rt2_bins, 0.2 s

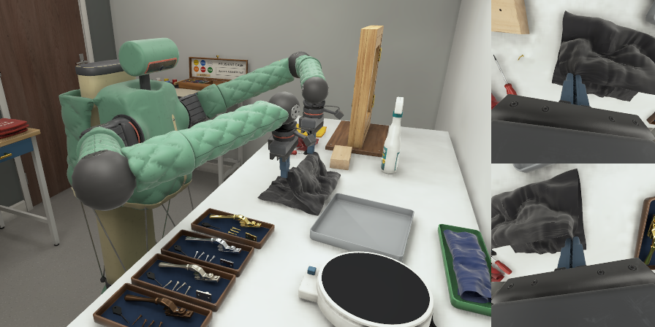R 664 -109 109, 0 17 -99, 0 -99 -17, 2. L 673 121 108, 1 0 -100, 0 -100 0, 3. Base. Camera 1003 -1059 558, -41 83 -39, 90 45 0

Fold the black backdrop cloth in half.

0 117 128 117 128 128 128 255 118 128 117 128 128 128 243 128 128 128
